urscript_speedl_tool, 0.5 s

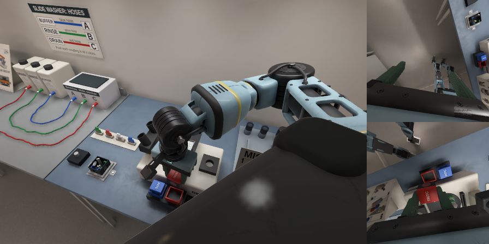R -23 470 253, 1 100 -1, -90 1 44, 43. L -444 248 13, 0 100 0, 85 0 53, 110. Base. Head -32 44. Camera 653, 0 69 72, 100 0 0

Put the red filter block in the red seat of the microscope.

speedl(in_tool([0.013, 0.007, 0.124, 0.00, 0.00, -0.19]), a=5) # right
rq_move(177) # right
speedl(in_tool([0.000, 0.000, 0.000, 0.00, 0.00, 0.00]), a=5) # left
rq_move(0) # left
set_base([0.000, 0.000, 0.000])
set_head([0.00, 0.00])
